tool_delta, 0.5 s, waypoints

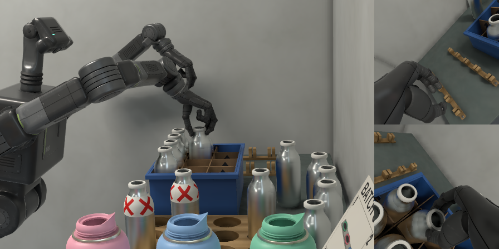R 17 414 1840, 3 100 1, 97 -3 26, 30, tips 15 22 124, 24 67 126, 6 67 125, -10 43 56, -22 42 51. L -37 330 2213, 0 100 0, -92 0 39, 26, tips 15 -27 124, 21 -68 126, 4 -67 125, -9 -33 67, -20 -33 62. Base. Camera 1384, -1 21 98, 100 5 0

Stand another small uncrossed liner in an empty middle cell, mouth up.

R501499518500500500485t501513497i499492498m499495498r500500500l500500500 L499500500500500500499t501499499i500500500m500501499r499500501l500500500 B500500500
